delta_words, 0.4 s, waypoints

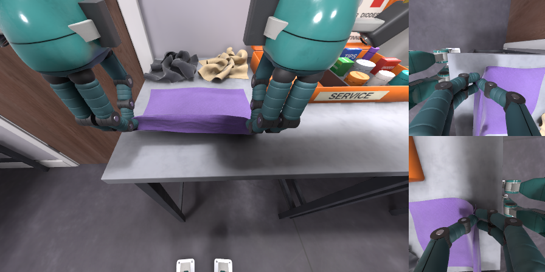R 83 149 149, 0 100 1, -1 1 -100, 0, tips 0 -7 144, 12 6 143, -12 7 144. L -124 151 151, 0 100 0, 1 0 100, 0, tips 0 9 144, 12 -3 145, -12 -4 145. Base. Head 0 52. Camera 214, 0 79 61, 100 0 0

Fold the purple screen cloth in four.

R right 1 up 21 away 35 tipaway 0 open 1t500511495i500492496m500491495 L up 20 away 35 tipaway 0t500484492i500511494m500513494 B500500500
